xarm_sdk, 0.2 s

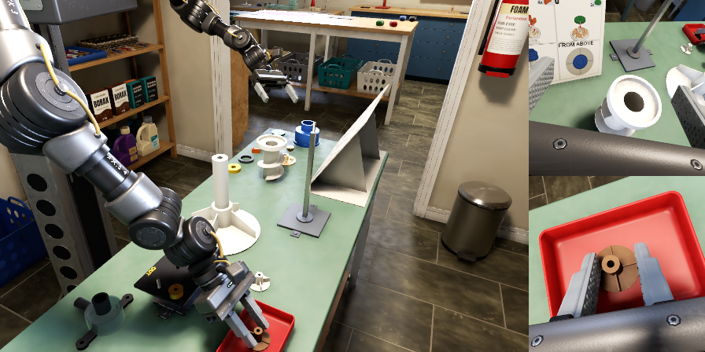R 588 -474 774, 62 -25 -74, -37 -93 -1, 33. L 549 246 985, 53 -74 -41, -76 -63 17, 110. Base. Camera 649 -891 1356, -11 86 -51, 99 14 2
right.set_servo_cartesian([588.0, -473.6, 774.4, -179.6, -42.0, -22.2])
right.set_gripper_position(253)
left.set_servo_cartesian([549.4, 246.3, 984.8, 157.9, -63.5, -30.3])
left.set_gripper_position(850)
base.move(0.0, 0.0, 0.0)

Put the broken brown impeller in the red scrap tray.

right.set_servo_cartesian([588.4, -473.2, 778.8, -179.6, -41.8, -21.9])
left.set_servo_cartesian([549.5, 246.3, 984.8, 157.9, -63.5, -30.3])
base.move(0.1, 0.0, 0.0)
